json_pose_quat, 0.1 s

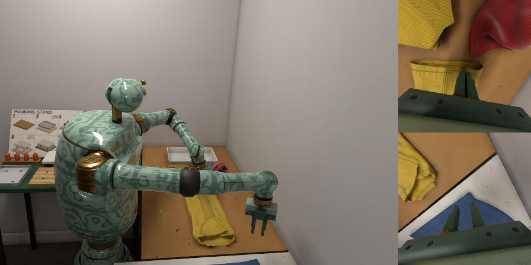R 651 -136 142, 0 0 -100, 98 -21 0, 25. L 434 332 41, 24 5 -97, 95 20 25, 2. Base. Camera 441 -1140 878, -3 94 -34, 100 6 7
{"right": {"position": [0.651, -0.136, 0.142], "rotation": [0.000, 0.776, 0.630, 0.001], "gripper": 0.025}, "left": {"position": [0.434, 0.332, 0.041], "rotation": [0.080, 0.626, 0.770, 0.095], "gripper": 0.002}, "base": [0.000, 0.000, 0.000]}

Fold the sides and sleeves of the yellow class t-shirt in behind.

{"left": {"position": [0.432, 0.333, 0.042], "rotation": [0.081, 0.625, 0.770, 0.099]}}
